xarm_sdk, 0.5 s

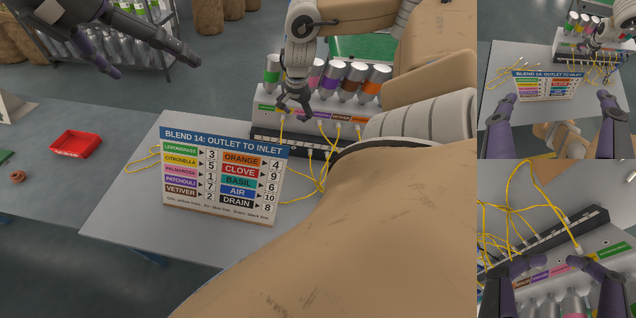R 304 -557 266, 1 -26 -97, 100 0 1, 26, tips 0 -22 130, 0 21 131. L 365 -166 554, 11 -57 -82, -83 -51 25, 126, tips 0 75 146, 0 -74 147. Base. Head -45 52. Camera 66 -58 700, 43 -43 -79, -71 -71 0
right.set_servo_cartesian([303.6, -556.9, 266.4, 179.6, 15.1, 90.0])
right.set_gripper_position(178)
right.move_thumb(0.0, -21.8, 130.1)
right.move_index(0.0, 21.2, 130.9)
left.set_servo_cartesian([365.1, -166.3, 554.4, 163.2, -31.6, -49.4])
left.set_gripper_position(850)
left.move_thumb(0.0, 74.5, 146.0)
left.move_index(0.0, -74.1, 146.5)
base.move(0.0, 0.0, 0.0)
head.move(-45.0, 52.1)

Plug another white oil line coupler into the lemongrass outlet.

right.set_servo_cartesian([304.5, -556.3, 266.5, 179.7, 15.1, 90.0])
right.set_gripper_position(179)
right.move_thumb(0.0, -22.0, 130.1)
right.move_index(0.0, 21.2, 131.0)
left.set_servo_cartesian([366.1, -165.8, 554.2, 163.1, -31.6, -49.3])
base.move(96.3, 60.8, 2.2)
